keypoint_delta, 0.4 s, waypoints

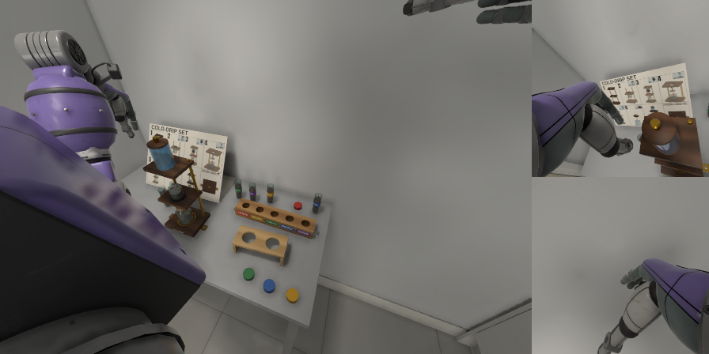R 205 -18 285, -37 13 92, 91 -15 39, 96, tips 15 -12 123, 21 106 124, 4 106 125, -13 107 122. L -375 246 523, 6 100 1, 23 0 -97, 16, tips 16 -25 125, 15 -69 125, 7 -43 74, -10 -40 66. Base. Camera 665, 0 63 78, 100 0 0

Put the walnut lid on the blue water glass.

R500500500 L432495488498500504500500495t500500500i500501500m500500500r500500500
